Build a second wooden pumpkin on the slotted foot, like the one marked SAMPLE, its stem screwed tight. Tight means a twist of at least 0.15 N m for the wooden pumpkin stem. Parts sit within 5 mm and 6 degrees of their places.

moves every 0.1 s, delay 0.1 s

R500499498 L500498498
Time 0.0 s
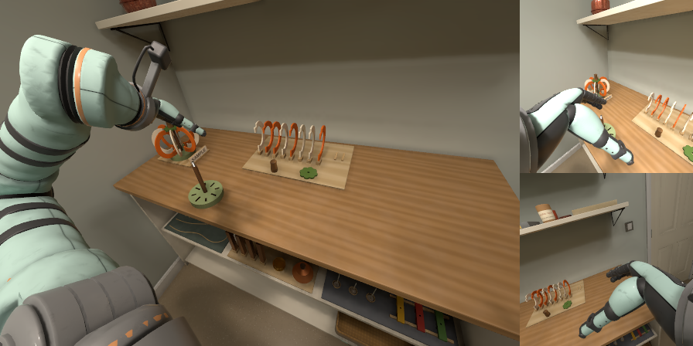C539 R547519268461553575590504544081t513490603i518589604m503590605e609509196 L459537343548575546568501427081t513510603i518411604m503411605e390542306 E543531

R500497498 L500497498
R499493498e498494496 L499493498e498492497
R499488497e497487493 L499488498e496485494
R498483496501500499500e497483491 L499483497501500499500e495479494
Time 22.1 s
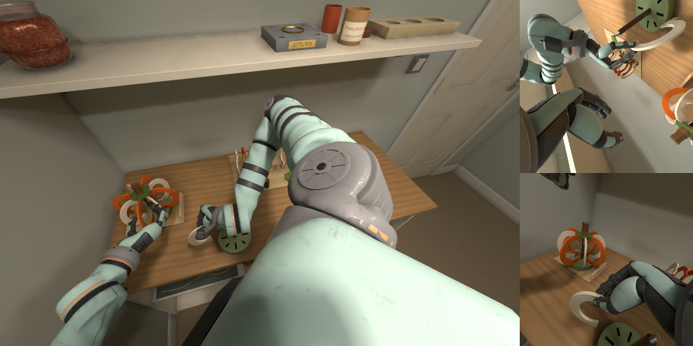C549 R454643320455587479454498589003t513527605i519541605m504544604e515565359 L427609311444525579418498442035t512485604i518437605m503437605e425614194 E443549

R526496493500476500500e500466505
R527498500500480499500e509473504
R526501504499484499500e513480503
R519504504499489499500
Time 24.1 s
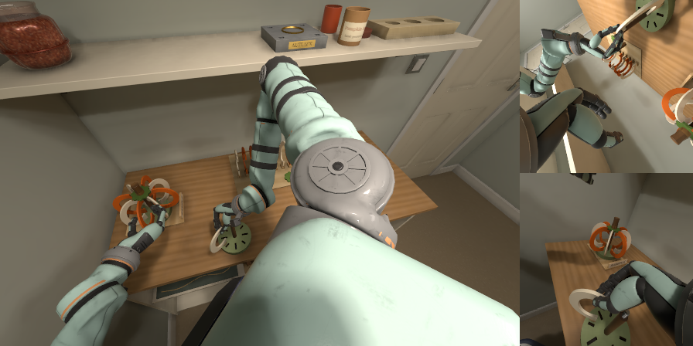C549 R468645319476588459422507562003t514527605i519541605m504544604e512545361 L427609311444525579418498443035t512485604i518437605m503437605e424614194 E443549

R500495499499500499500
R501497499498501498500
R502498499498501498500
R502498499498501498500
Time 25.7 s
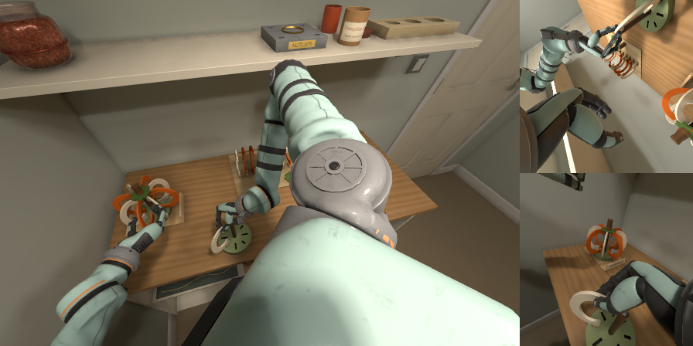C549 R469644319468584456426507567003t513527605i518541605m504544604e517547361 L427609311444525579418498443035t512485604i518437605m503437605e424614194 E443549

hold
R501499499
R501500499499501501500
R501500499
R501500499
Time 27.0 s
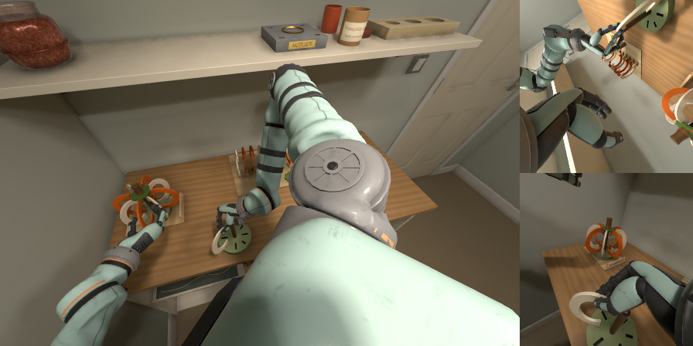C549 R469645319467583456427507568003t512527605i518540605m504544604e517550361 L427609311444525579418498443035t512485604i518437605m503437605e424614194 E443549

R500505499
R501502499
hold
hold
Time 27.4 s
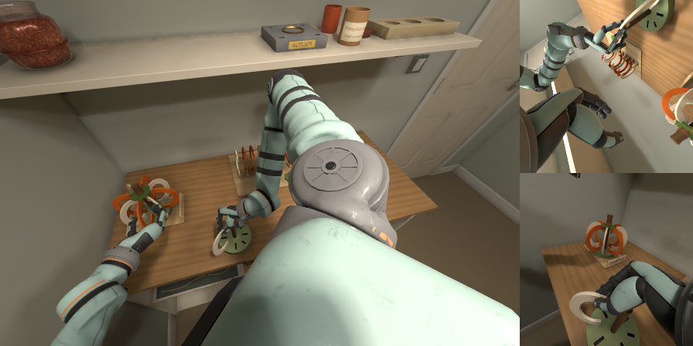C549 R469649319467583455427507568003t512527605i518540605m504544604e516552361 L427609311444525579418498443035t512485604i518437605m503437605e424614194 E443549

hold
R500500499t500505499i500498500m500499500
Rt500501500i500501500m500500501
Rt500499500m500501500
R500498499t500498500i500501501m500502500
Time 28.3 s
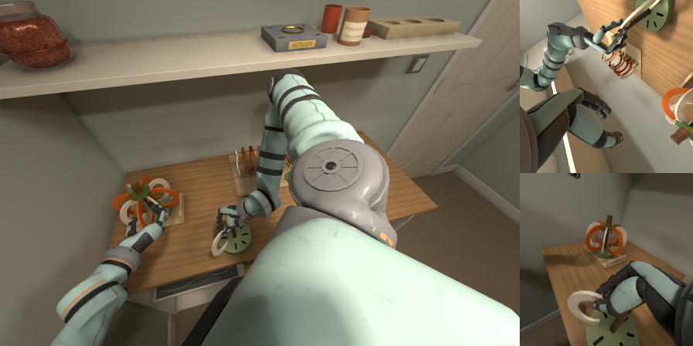C549 R469648320467583455427507568009t512524605i518543606m504548605e516551361 L427609311444525579418498443035t512485604i518437605m503437605e424614194 E443549

R510485524501499500500t501496499i499514500
R513481534t501500500
R514481543501499499500t500502500i500503500
R513484550502498498500i500501499e546479493
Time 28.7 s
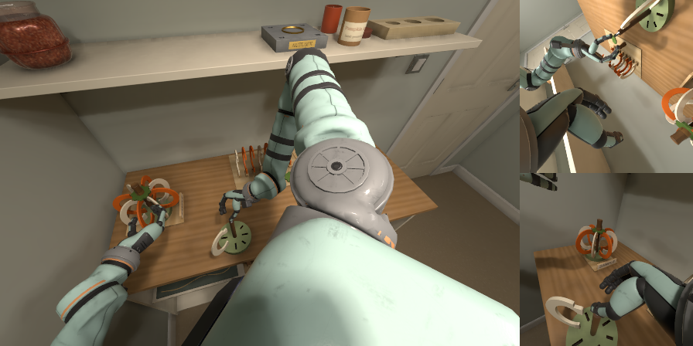C549 R473642330467583456426506567027t513518604i518557606m504557605e526541362 L427609311444525579418498443035t512485604i518437605m503437605e425614194 E443549

R510490554503496498500e549494491
R508496556505495498500e534503493
R505503556508493496500
R502508554510491495500
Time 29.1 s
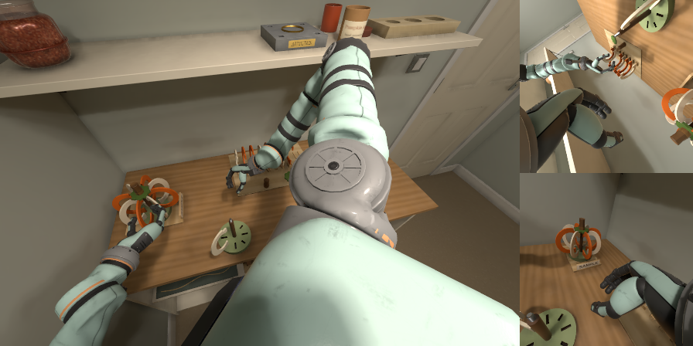C549 R477638357473587459422505562026t513520605i518558605m504558605e543536359 L427609311444525579418498443035t512485604i518437605m503437605e424614194 E443549

R501512547512489495500e484508505
R502513539514486494500e482510505
R507511528515485494500e489508503
R512507520517484494500
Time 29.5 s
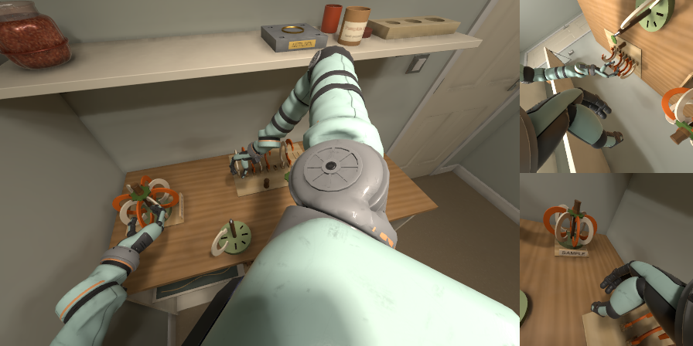C549 R479645378487595472412502547026t513520605i518558605m504558605e538540360 L427610311444525579418498442035t512485604i518437605m503437605e424614193 E443549

R516503513518483495500
R519501509519483496500
R520499507519483497500
R522497508518483497500
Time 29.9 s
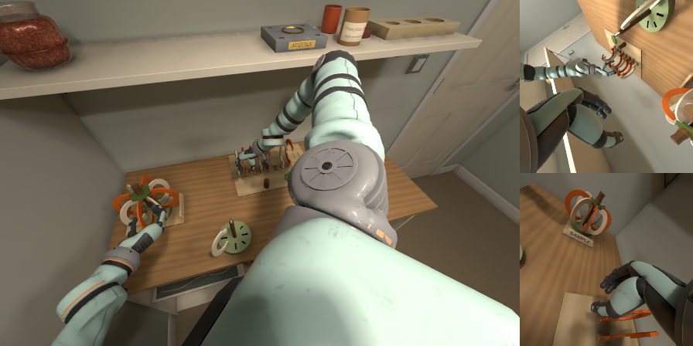C549 R487647385498600498403498523026t513520605i518558605m504558605e540542360 L427610311444525579418498443035t512485604i518437605m503437605e424614193 E443549

R523495512516484498500
R523493516514486499500
R525490525513488499500
R527487534512490500500
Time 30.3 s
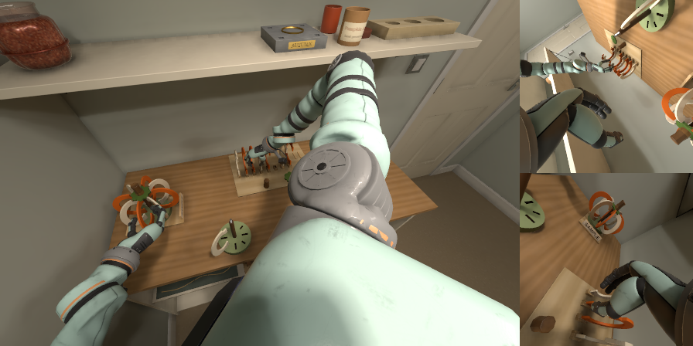C549 R497646393498598521400498499026t513520605i518558605m504558605e548542358 L427610311444525579418498443035t512485604i518437605m503437605e424614193 E443549

R528489537512489501500
R529494536513489501500
R525499529512490500500
R518503521510491501500
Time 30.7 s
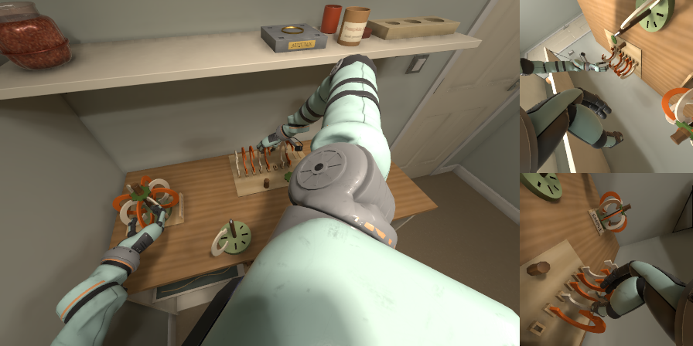C549 R509642410492592538402499482026t513520605i518558605m504558605e550543358 L427610311444525579418498443035t512485604i518437605m503437605e424614193 E443549

R511505513508494501500
R505506508505497500500
R502503503
R501499499501500500500
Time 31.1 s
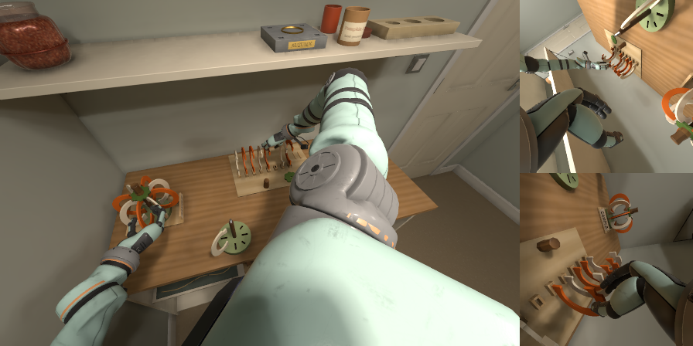C549 R513645416487588545404500473026t513520605i518558605m504558605e548550358 L427610311444525579418498443035t512485604i518437605m503437605e424614193 E443549

R500498498
hold
R499498499t500504500i500498501m500498501
R495497503500499500500t500506500i500496501m500496501
R492498507499499500500t500506500i500495500m500496500
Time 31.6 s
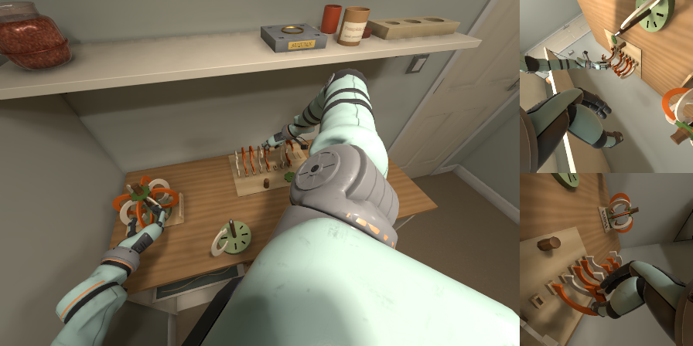C549 R513645417487588546404500474025t513520605i518558605m504558605e548550358 L427610311444525579418498443035t512485604i518437605m503437605e424614193 E443549

R492502508t500505500i500493500m500494500
R494505506500500499500t500505500i500493500m500494500
R497505504t500505500i500494500m500495500
R499504502t500505500i500493500m500494500
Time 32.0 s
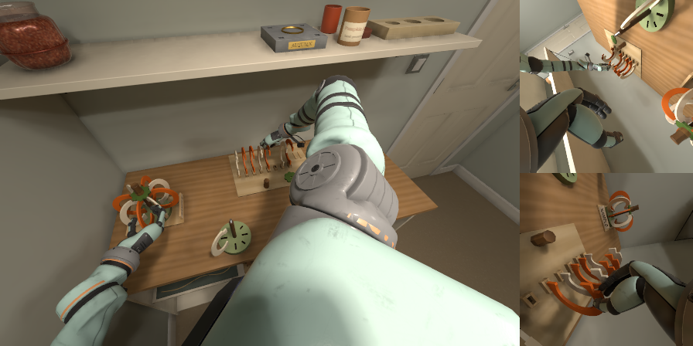C549 R510647420488589545404500472012t513527605i518552606m504552606e544555359 L427610311444525579418498442035t512485604i518437605m503437605e424614193 E443549

Rt500505500i500493500m500494500
Rt500505500i500494500m500494500
Rt500503499m500499499
Rt500507497i499494497m500499498
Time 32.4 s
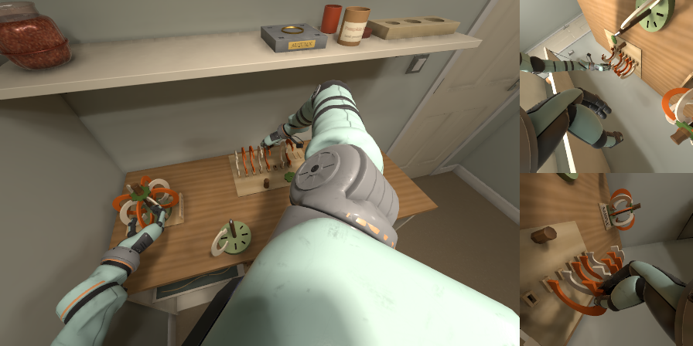C549 R509648421488589545404501473003t513530605i518546607m504546606e543557359 L427610311444525579418498443035t512485604i518437605m503437605e424614193 E443549

Rt501510496
Rm500498499
Rt501509497
Ri500497498m500499500
R500495499
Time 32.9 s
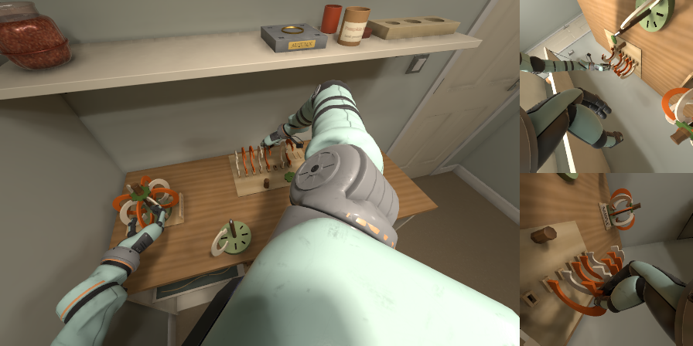C549 R509649421488588545404501473002t513529605i517543606m504545605e543557359 L427610311444525579418498443035t512485604i518437605m503437605e424614193 E443549

R500491499
R500487499
R500486498
R501486498
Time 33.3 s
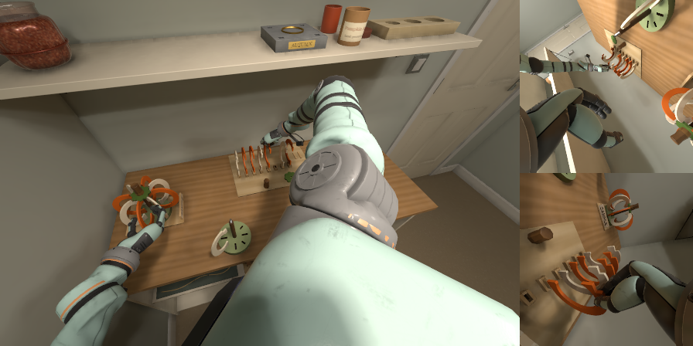C549 R509645421488588545404501473002t513529605i517543606m504545605e543554359 L427610311444525579418498443035t512485604i518437605m503437605e424614193 E443549

R500489498
R501493499
hold
hold
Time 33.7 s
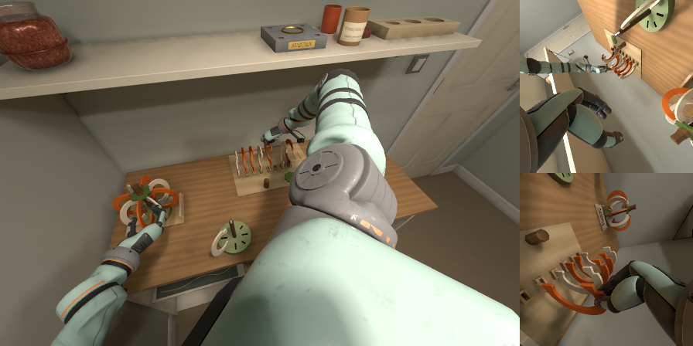C549 R509642421488588545404501473002t512529605i517543606m504545605e545551359 L427610311444525579418498442035t512485604i518437605m503437605e424614193 E443549

hold
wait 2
R499497498
hold
hold
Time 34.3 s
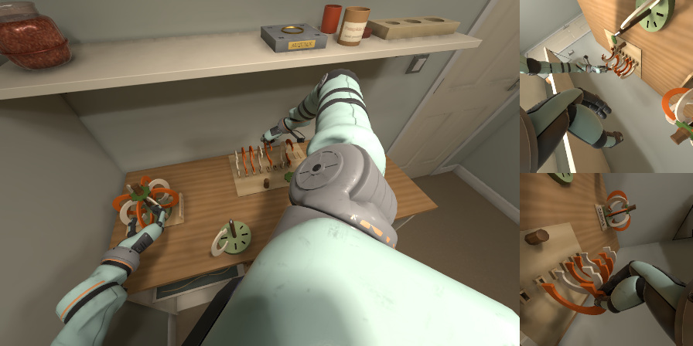C549 R509642421488588545404501473002t512529605i517543606m504546605e545551359 L427610311444525579418498443035t512485604i518437605m503437605e424614193 E443549

hold
R506495490498502503500
R514493481495506506500t502510497i500498499m500498498
R524494471492510509500
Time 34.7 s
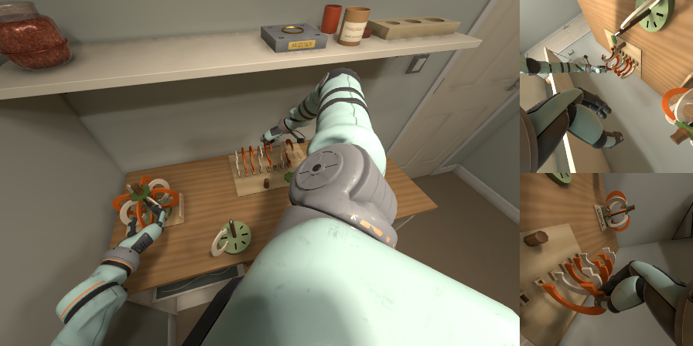C549 R510641420487589544403499474002t512529605i517543606m504546605e547550358 L427610311444525579418498443035t512485604i518437605m503437605e424614193 E443549

R532496463489513512500
R541497457488517514500
R548499455487521514500
R553501460488524512500
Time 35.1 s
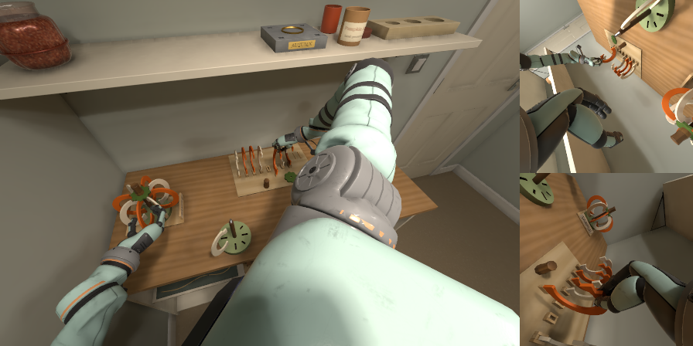C549 R523640405480592534402480496002t512529605i518543606m504546604e559543354 L427610311444525579418498443035t512485604i518437605m503437605e424614193 E443549

R557502469489526508500
R558503479490527503500
R556504486491529499500
R551504488493530497500
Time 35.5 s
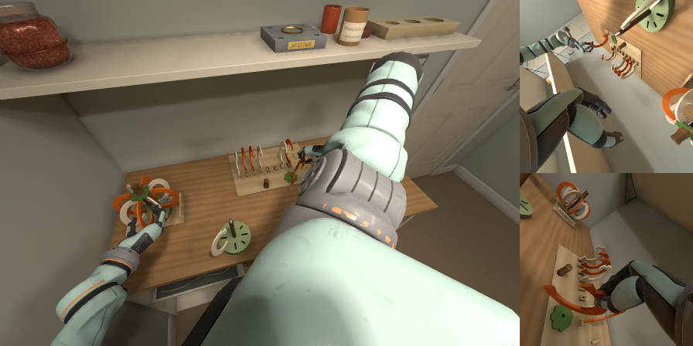C549 R548642391480595526412471538002t512529605i518543606m504546604e566539350 L427610311444525579418498443035t512485604i518437605m503437605e424614193 E443549

R546503487494530497500
R540502483496530498500
R536501479498531499500
R532501476499531499500
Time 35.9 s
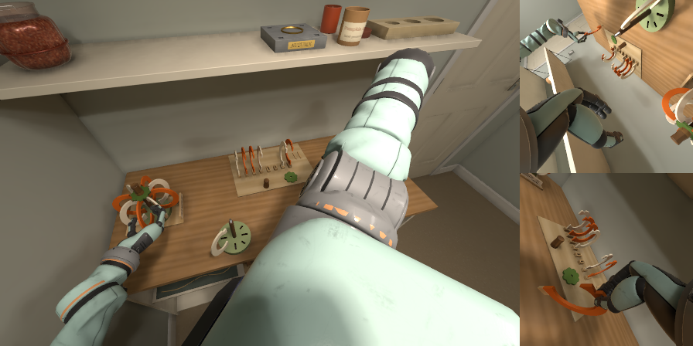C549 R569644385494597523438479576002t512529605i518543606m504546604e568537347 L427610311444525579418498443035t512485604i518437605m503437605e424614193 E443549

R527502475499531499500
R521502474500531499500t503510497i500499499e497502502
R516502474501530499500e496503503
R507502474501530499500e499503501
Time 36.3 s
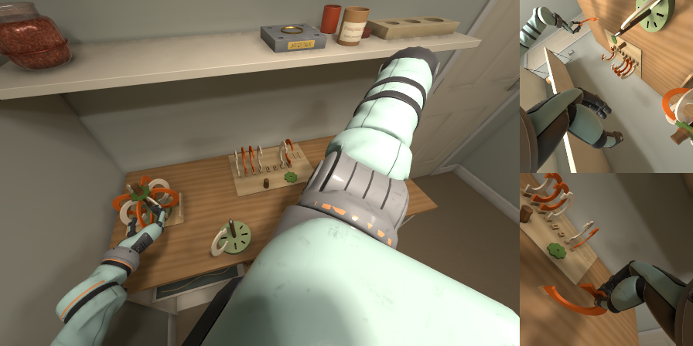C549 R582645375506598521480480596002t512529605i518543606m504546604e569537347 L427609311444525579418498443035t512485604i518437605m503437605e424614194 E443549

R500502473501531498500e498503502
R490502473501531498500
R480502474500531499500
R470502475500531499500
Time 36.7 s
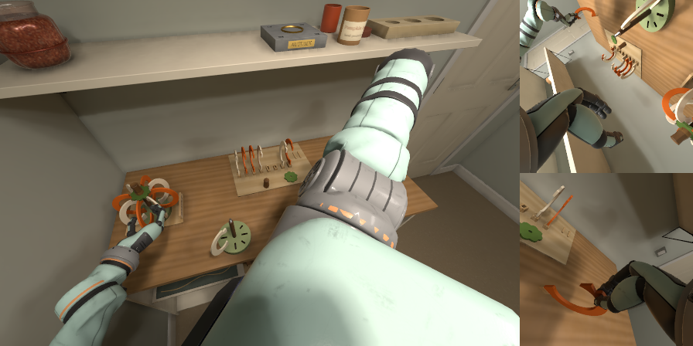C549 R584646363517597518526478594002t513530605i518543606m504545604e568538348 L427609311444525579418498442035t512485604i518437605m503437605e424614194 E443549

R461501477499531499500
R453499481498531500500
R446497484498531501500
R441495487498531501500
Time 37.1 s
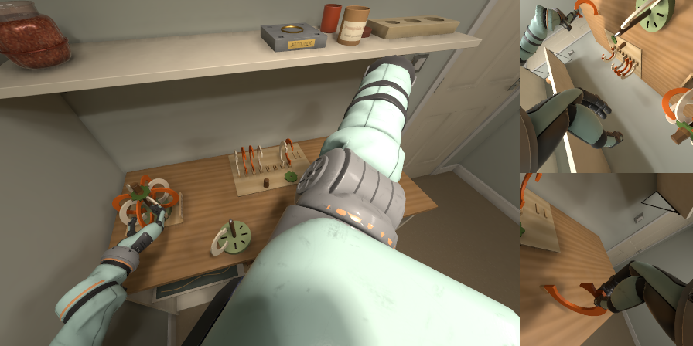C549 R569646353524597507567479572002t513530605i518543606m504545604e563542352 L427609311444525579418498442035t512485604i518437605m503437605e424614194 E443549

R439493490498530502500
R437491493497530504500
R435489496497531505500
R434488498498531505500
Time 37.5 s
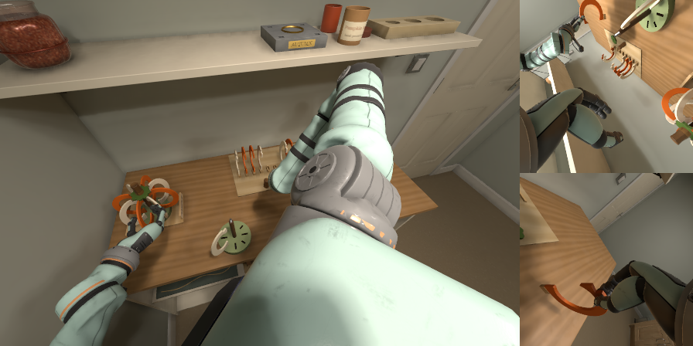C549 R547644348521598494590483539002t513530605i518543606m504545604e553547357 L427609311444525579418498442035t512485604i518437605m503437605e424614194 E443549

R433488499498530506500
R433488500498530507500
R433488501498530508500
R432489501497529510500
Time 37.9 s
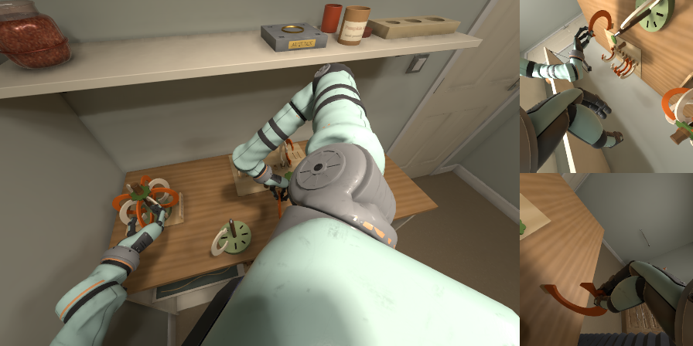C549 R515639346506598483599492489002t513530605i518543606m504545604e540549360 L427609311444525579418498442035t512485604i518437605m503437605e424614194 E443549

R432490500495528511500e474503503
R435489496495527511500
R439487492495527511500
R447484484495529511500
